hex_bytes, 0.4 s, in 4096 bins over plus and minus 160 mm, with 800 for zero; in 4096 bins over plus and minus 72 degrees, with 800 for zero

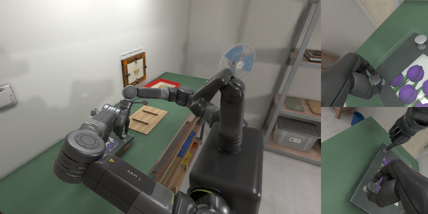R -181 574 699, 0 100 0, -40 0 -92, 11, tips 15 29 124, 15 66 126, 6 44 74, -10 40 66, -21 39 60. L -274 574 523, 0 100 0, 62 0 78, 10, tips 16 -30 125, 16 -66 126, 7 -44 74, -10 -41 66, -22 -39 60. Base. Camera 652, 1 50 87, 100 -1 0

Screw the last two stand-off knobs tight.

7FE8028057FB8049E4FFF8158957CD8207387C78028077CE8028007D78078007D18007F580A7FB7FE9E9FFF8097897D880E8727D78017FF7CA8018007CA8088007E0800800800
